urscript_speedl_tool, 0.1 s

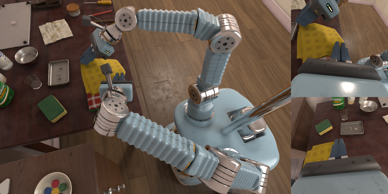R -220 501 399, -75 60 -28, -34 0 94, 2. L -83 502 324, -3 53 85, 100 1 3, 7. Camera 1384, 1 90 44, 100 -2 0

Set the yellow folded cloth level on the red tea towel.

speedl(in_tool([-0.080, -0.073, 0.067, -0.06, -0.07, 0.04]), a=5) # right
rq_move(255) # right
speedl(in_tool([-0.143, 0.011, -0.037, -0.07, -0.01, 0.05]), a=5) # left
rq_move(239) # left
